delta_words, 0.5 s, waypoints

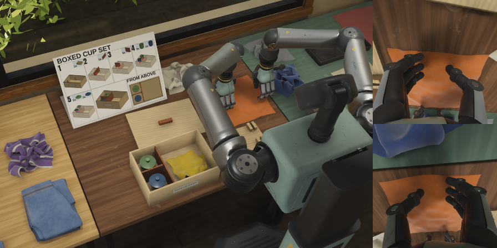R 408 1514 1410, 1 100 -2, 43 -2 -90, 45, tips 0 -32 145, 23 30 147, 0 30 147, -23 30 147. L 231 1513 1329, 1 100 -1, -42 2 91, 45, tips 0 32 145, 23 -30 147, 0 -31 147, -23 -30 147. Base. Camera 1554, 4 78 62, 100 -5 0

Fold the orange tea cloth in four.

R left 4 down 15 away 6 tipaway 0t500501500i500500500m500500500r500500500 L left 4 down 15 away 6 tipaway 0 open 1t500501500i500500500m500501500r500500500 B500500500
